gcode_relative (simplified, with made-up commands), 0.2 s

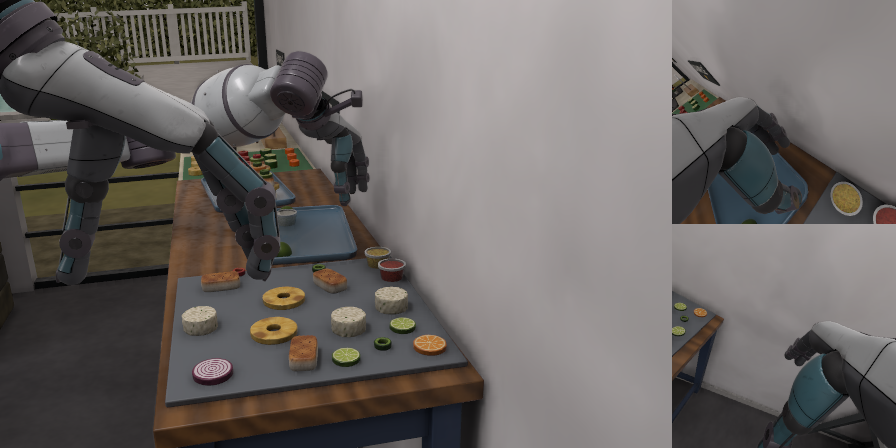R 582 -329 312, 1 0 -100, 100 0 1, 119, tips 21 -14 152, 30 130 154, 6 130 155. L 805 399 146, 13 -5 -99, -39 -92 0, 62, tips 21 -17 153, 34 -99 154, 9 -99 154. Camera 679 -805 496, 7 94 -33, 100 -9 -3

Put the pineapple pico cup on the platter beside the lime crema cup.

T2 G91 G1 X22.2 Y-35.3 Z-14.9 A-0.2 B-1.3 C7.1 S62.3
